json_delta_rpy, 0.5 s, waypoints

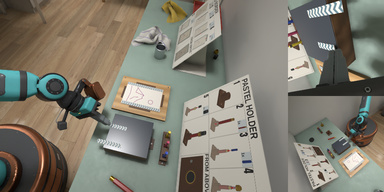R 572 313 74, 71 4 -71, -70 -4 -71, 0. Camera 735 85 662, -8 55 -83, 96 27 9

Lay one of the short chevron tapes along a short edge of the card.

{"arm": {"position": {"x": 12.9, "y": 0.4, "z": 28.5}, "rotation": {"roll": 0.0, "pitch": 0.0, "yaw": -0.1}}}
